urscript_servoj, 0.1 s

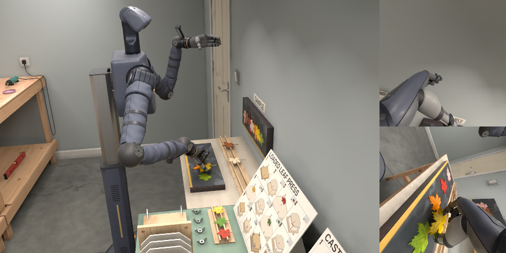R joints -25 53 -24 128 -147 28 128, 334 -190 64, 57 -6 -82, 12 99 1, 29, tips 15 16 124, 15 77 125, 6 44 71, -10 41 63, -22 39 56. L joints 30 33 23 131 77 -73 63, 463 224 579, 28 -94 -21, -93 -20 -32, 96, tips 15 12 123, 21 -106 124, 4 -106 125, -13 -107 122, -28 -104 102. Torso joints 855. Camera 45 -1626 857, 14 92 -37, 98 -17 -5
servoj([-0.4367, 0.9310, -0.4192, 2.2265, -2.5716, 0.4903, 2.2302]) # right
rq_move(177) # right
set_thumb([0.015, 0.016, 0.124]) # right
set_index([0.015, 0.077, 0.125]) # right
set_middle([0.006, 0.044, 0.071]) # right
set_ring([-0.010, 0.041, 0.063]) # right
set_little([-0.022, 0.039, 0.056]) # right
servoj([0.5226, 0.5716, 0.3977, 2.2820, 1.3516, -1.2827, 1.1037]) # left
rq_move(0) # left
set_thumb([0.015, 0.012, 0.123]) # left
set_index([0.021, -0.106, 0.124]) # left
set_middle([0.004, -0.106, 0.125]) # left
set_ring([-0.013, -0.107, 0.122]) # left
set_little([-0.028, -0.104, 0.102]) # left
set_torso([0.855])

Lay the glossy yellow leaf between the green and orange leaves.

servoj([-0.4553, 0.8814, -0.4085, 2.1912, -2.5428, 0.4842, 2.1488]) # right
rq_move(217) # right
set_thumb([0.016, 0.019, 0.124]) # right
set_index([0.015, 0.074, 0.125]) # right
set_little([-0.021, 0.039, 0.057]) # right
servoj([0.5232, 0.5716, 0.3971, 2.2821, 1.3506, -1.2824, 1.1042]) # left
